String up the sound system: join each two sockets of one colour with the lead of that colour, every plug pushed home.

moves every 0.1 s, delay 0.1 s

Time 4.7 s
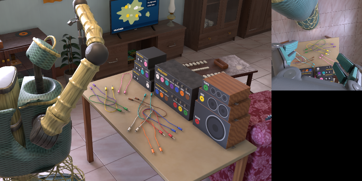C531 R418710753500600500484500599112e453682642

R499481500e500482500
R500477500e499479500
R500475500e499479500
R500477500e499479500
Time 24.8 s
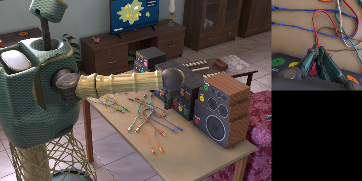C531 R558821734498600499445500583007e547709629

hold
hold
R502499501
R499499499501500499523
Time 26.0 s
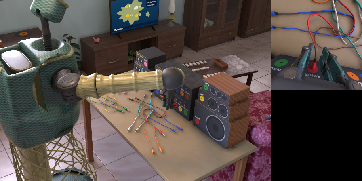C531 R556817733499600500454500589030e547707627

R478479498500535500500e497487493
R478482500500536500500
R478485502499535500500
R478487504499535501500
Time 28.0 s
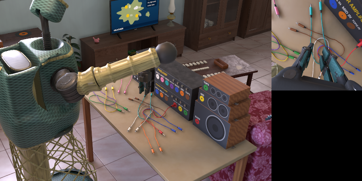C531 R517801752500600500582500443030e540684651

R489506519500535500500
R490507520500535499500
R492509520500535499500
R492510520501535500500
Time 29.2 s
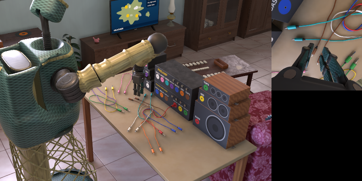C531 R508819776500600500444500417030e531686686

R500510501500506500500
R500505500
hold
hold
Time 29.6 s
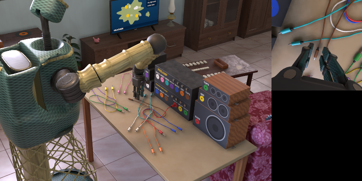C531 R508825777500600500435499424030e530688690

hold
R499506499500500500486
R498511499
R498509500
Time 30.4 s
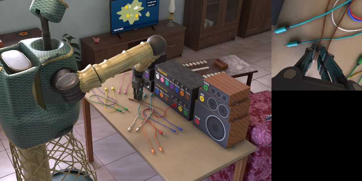C531 R507830776500600500435499424016e530691691

R500505500
hold
hold
hold
R500500500
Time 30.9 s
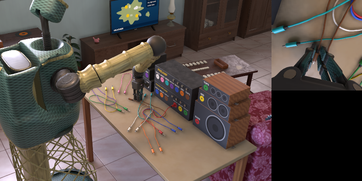C531 R507831777500600500435500424016e530692692

R501499499
R506498495
R510498491
R512499488
R512500489
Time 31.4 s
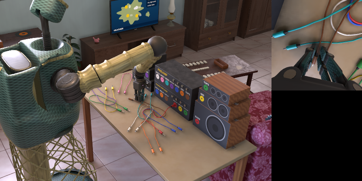C531 R510830774500600500435500424016e531692689

R508500494
R502500498
hold
hold
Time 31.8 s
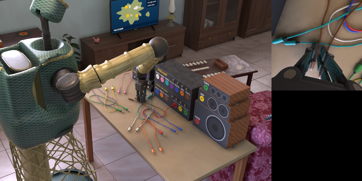C531 R513831771499600500435499424016e533691686

hold
R499500501
R498500502
hold
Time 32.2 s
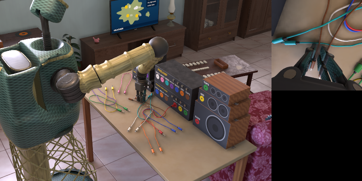C531 R512831772500600500435499424016e532691686

R499500501500500499484
hold
R500499500
hold
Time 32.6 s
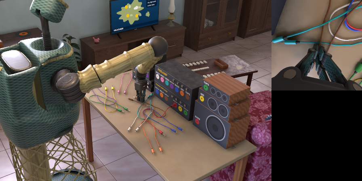C531 R512831772500600500435500424006e532691687

R499498500500499500500
R497489502500491500500
R494479504500481500500
R493474504500473501500
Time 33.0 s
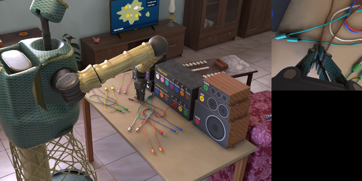C531 R511827773501600500443500418006e532690687

R493475503500468501500
R494476500500465500500
R494477499500464500500
R495478498500463500500
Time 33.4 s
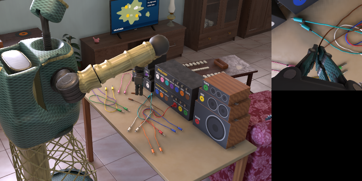C531 R508816773500600500489500401006e533687682

R496480496499463501500
R497481494499464501500
R498482492500464500500
R499483491500464500500
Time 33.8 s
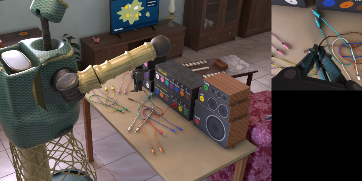C531 R507808771500600500543500410006e535685676

R501485489500463500500
R504486488500463501500
R505488487500464501500
R506491486500464500500
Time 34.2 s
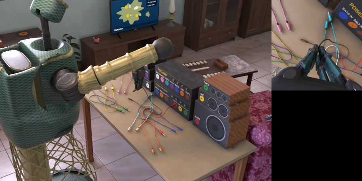C531 R508801766500600500584500446006e537684667

R508493486500463500500
R509496486499463500500
R511498486499464500500
R512499487500464500500
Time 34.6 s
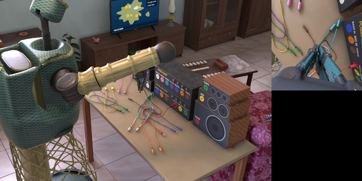C531 R512799760500600500600500498006e540686658

R514500488500463500500
R514503489500463500500
R514505490500464500500
R515506491500464500500
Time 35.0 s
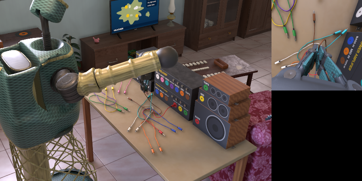C531 R518799755500600500586500551006e542690650

R516506492500463500500e505514487
R516508493500463500500e505515488
R516510494500464500500
R515511495500464500500
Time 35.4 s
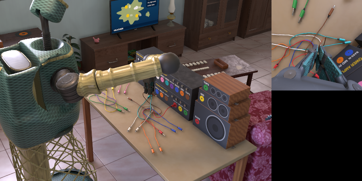C531 R525803751500600500546500589006e544695644

R515513496500463500500
R516516498500463500500
R515518499500464500500
R514520500500465499500
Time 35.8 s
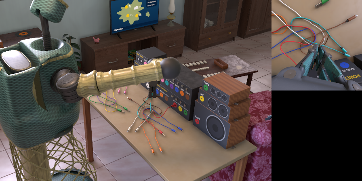C531 R532809750499600500493500600006e546701642

R512520501500467499500
R510521503500473500500
R508520504500480500500
R509512505500489500500
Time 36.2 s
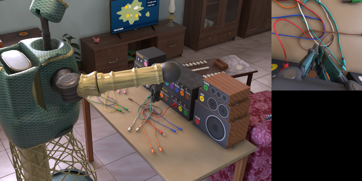C531 R537818751499600500450500587006e547707643

R509503506
R506499504
hold
hold
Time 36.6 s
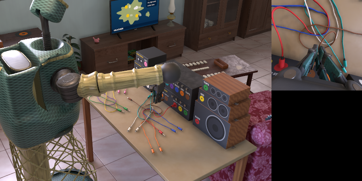C531 R540820752499600500445500583006e547710646

hold
hold
R502499502500498500500
R504499503500496499500
R505500503500497499500
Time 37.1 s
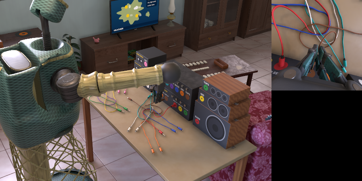C531 R541820753500600500443500582006e547710646

R505500503
R505500504
R505500504
hold
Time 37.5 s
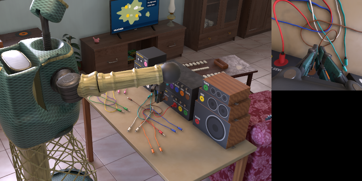C531 R543820754500600500442500581006e547710647

R501499501501500500500
hold
hold
R504499503
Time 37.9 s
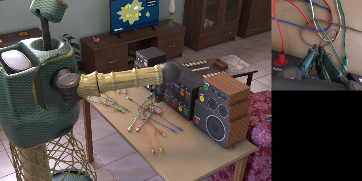C531 R543820754500600500442500581006e547710647

R507500505
R508500505
R508500505
R508500505
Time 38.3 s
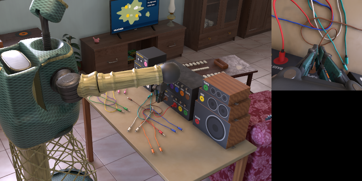C531 R545820755499600500442500581006e547711648

hold
hold
R502499501
R500499500501500499524
hold
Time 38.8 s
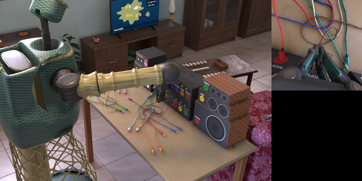C531 R545820756499600500442500581006e547711648

R499499500
hold
R499498499
R495488499500497500500e500496495
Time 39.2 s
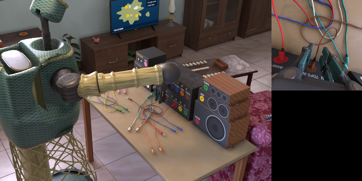C531 R545820756500600500442500581030e547711648

R487478499500493500500e499489494
R472475504500487500500e498487501
R459480512499481500500e497489513
R458497526499478500500e496498531
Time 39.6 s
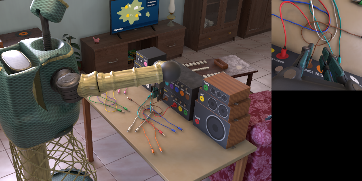C531 R539813756500600501433499574030e547707646

R465514537500477500500e496510541
R478525538500480500500
R491527532500484500500
R498524521500489500500
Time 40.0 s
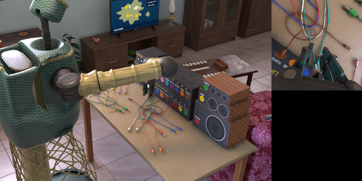C531 R524816769500600500413500549030e545709662

R501517511501494500500
R501510504
R501505501
hold
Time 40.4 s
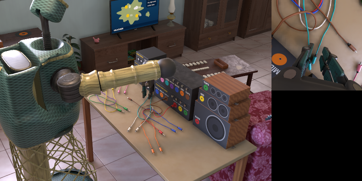C531 R524824775500600500408500539030e543715669

R500501500500500500500
hold
hold
hold
hold
